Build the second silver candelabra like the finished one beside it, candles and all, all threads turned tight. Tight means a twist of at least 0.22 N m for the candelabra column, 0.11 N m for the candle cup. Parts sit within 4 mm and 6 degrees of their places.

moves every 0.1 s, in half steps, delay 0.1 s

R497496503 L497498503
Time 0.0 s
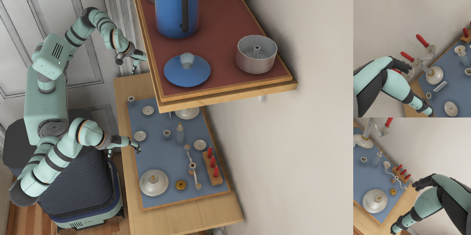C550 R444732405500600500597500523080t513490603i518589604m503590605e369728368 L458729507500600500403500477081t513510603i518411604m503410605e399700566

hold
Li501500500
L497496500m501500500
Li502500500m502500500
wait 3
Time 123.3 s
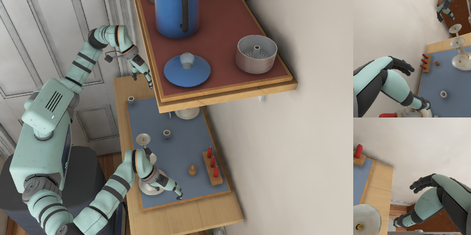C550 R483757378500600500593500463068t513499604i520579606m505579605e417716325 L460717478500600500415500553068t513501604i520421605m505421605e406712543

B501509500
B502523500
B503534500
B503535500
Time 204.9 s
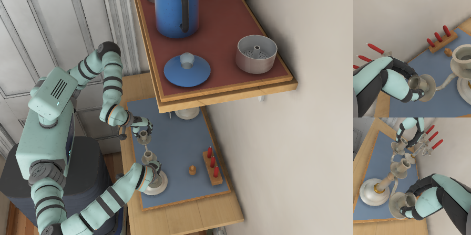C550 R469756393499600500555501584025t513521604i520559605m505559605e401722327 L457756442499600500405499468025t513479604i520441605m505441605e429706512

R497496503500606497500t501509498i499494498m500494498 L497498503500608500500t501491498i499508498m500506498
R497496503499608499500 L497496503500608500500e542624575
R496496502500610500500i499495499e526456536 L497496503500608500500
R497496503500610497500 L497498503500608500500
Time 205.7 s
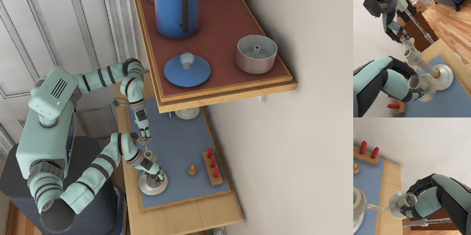C550 R469756394499600501580501440025t513521604i520558605m505559605e410701348 L458756443500600501476499597025t513478604i520441605m506442605e442749526

R496496502497600500500t499500500i500501500m500501500 L496496502500602500500t500501500i500499500m500499500
R496494502497560497500t499499500m500502500 L496496502500562500500t500502500
R496494502499510499500t500498500i499502500m500502500 L496498502500510500500t500502500i500499500m500499500
R496496502500456500500t500498500i500503500m500502500 L494498500501456499500t500503500i500498500m500498500e496506521
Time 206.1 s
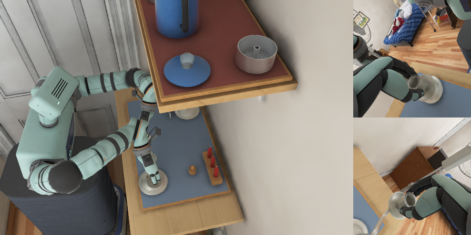C550 R469756394500600500534500406028t512520604i520560605m506561605e412693362 L458756443499600500533500594028t513480604i520439605m505440605e443751520

R496498502500416500500t500496500i500504500m500503500 L494496500501414499500t500504500i500496500m500496500
R497498500500398500500 L496496502500396500500i500497500m500496499
R499496499500392500500 L497496500500394500500i500499500m500498499e485452536
R499496499501392499500t500498500 L497498500500394500500t500502500
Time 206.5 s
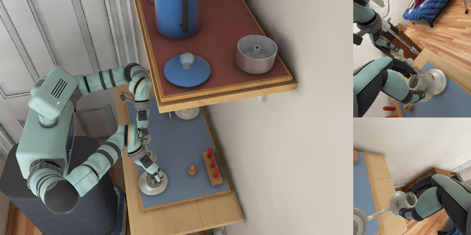C550 R469756394499600499583500445035t512516604i520564605m506564605e408706341 L457756443500600501470499595035t513483604i520435606m506436605e441744529

R497498497501392499500 L497498500500392500500t500502500
R497498497500392500500 L497496500499392499500m500500501e482404475
R499496499501392501500t500499500m500501500 L497494500499392499500
R500496500503392500500 L497496500500390500500t500501500
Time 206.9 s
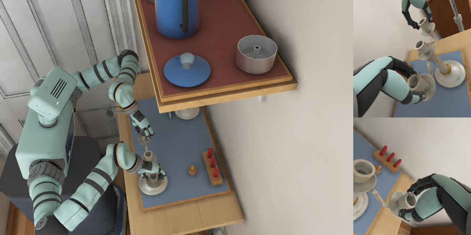C550 R469756393499600499597501524036t512515604i520564605m506564605e400719328 L457756442500600500410500543037t512485604i520436606m506435605e436722525

R499496501503392500500t500503500i500497500m500497500 L499496501500390500500t500497500i500504500m500503500
R499496501503392500500t500505500i500494500m500495500 L499496501500392500500t500495500i500506500m500505500
R500496503503400500500e537504516 L499496501500398500500i500506500m500505500
R502496504501438499500t500504500i500494500m500501500 L497496500499436499500t500496500i500505500m500505500
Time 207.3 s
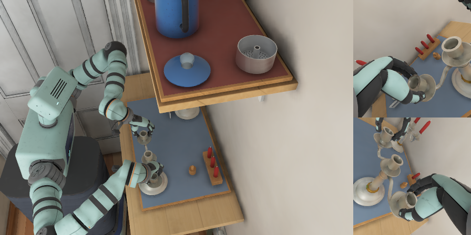C550 R469756393500600500549500587031t512518604i520561606m506562605e404723328 L458756442499600500408500462031t512482604i520440606m506439605e425700505

R499496504501478499500t500504500i500499500m500502500 L496496502t500499500m500505500
Rt500501500i499497500m500498500 L496496504500498500500t501497499i500502499m500501499
Rt501505499i499496499m500495499 Lt501493499i499504499m500502499
Rt501503499i499497499m500496499 Lm500501499
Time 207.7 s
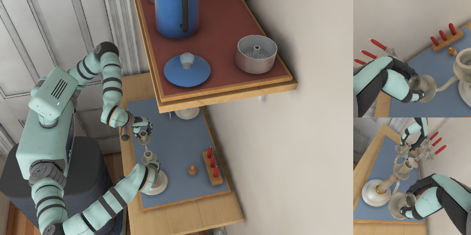C550 R469756393500600501531499595028t512520605i520559606m506561605e405723329 L458756442500600500416500445027t513481604i520442605m506442605e423699502

Rt501505499i500496499m500497499 Lt500492498i499505499m500503499
R497496503t501506499i500495499m500497500 Lt500492498i499506498
Rt501507499m500496500
Ri499495499 Lt500491499i499506499
Lm500503499
Lt501491498
R497496503
R497496503497522500500 L496496502500522500500t501491498i499507498m500504499
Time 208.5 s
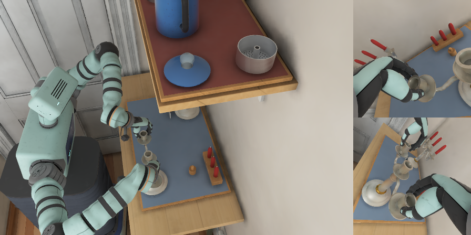C550 R469756393500600501532499595025t512520604i520558605m506559606e405723329 L458756442500600500416500446025t513480604i520442606m506443605e423699502

R497496503497560500500 L496498502500560500500e540546557
R497496503500584500500 L496498502500584500500
R497496503500592500500t501509498m499496498 L497496503500592500500t501490498
R496498502500592500500t502510498i499495499 L496496502499592501500e547604578
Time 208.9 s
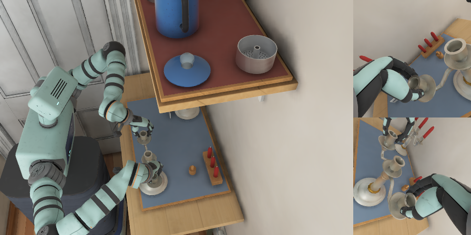C550 R469756394500600499572501570025t512520605i520558605m506559606e400721327 L457756442500600500400500491025t513479604i520442605m505442605e432712517

R496496502501592499500t502511497i499494499m500495498 L497498503499592501500t500490498
R496496502500594500500 L497498503500592500500
R496496502500594500500 L496496502500594500500
R497496503499592499500i499493498e537446554 L497496503500594500500
